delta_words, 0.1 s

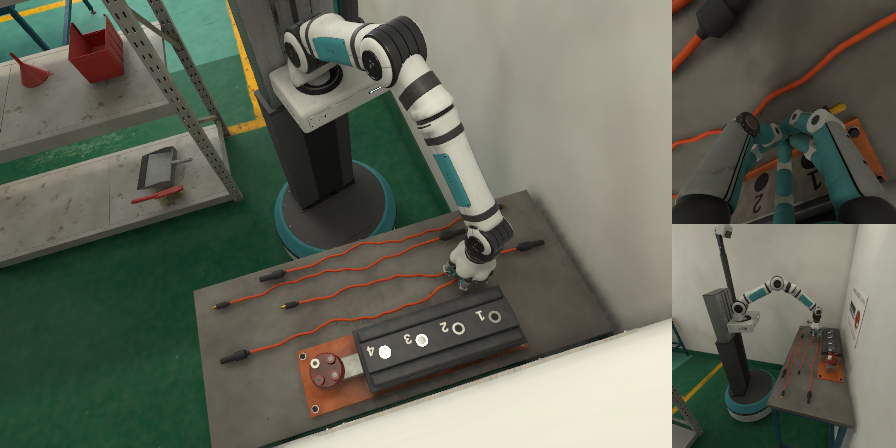R 253 984 328, 0 100 0, 29 0 -96, 6, tips 0 -7 140, 11 -8 142, 9 10 142, -7 11 143, -15 -5 144. Base. Camera 1828, -8 89 45, 100 9 0

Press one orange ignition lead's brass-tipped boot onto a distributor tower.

R up 15 away 1 tipnear 2 cw 1 open 8t500514489i471514474m480475473r518475473l532511472 B500500500
